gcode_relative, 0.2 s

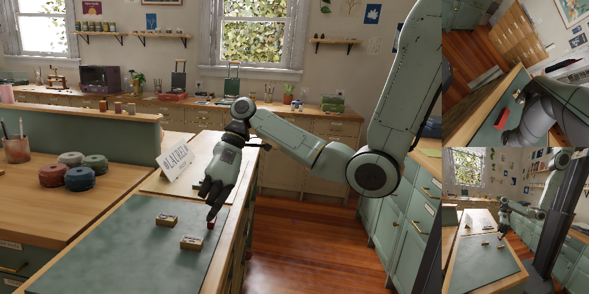R 476 -45 929, 32 -4 -95, -5 100 -5, 48, tips 20 10 149, 19 102 150, 7 52 89, -13 48 80. Base. Camera 331 595 1305, 20 -93 -31, -97 -22 4

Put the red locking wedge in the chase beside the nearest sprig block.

G91 G1 X2.3 Y-0.9 Z-10.7 A0.0 B0.0 C0.0 S42.1
M100 (thumb) 0.1 4.8 0.0
M100 (index) 0.0 -4.4 0.0
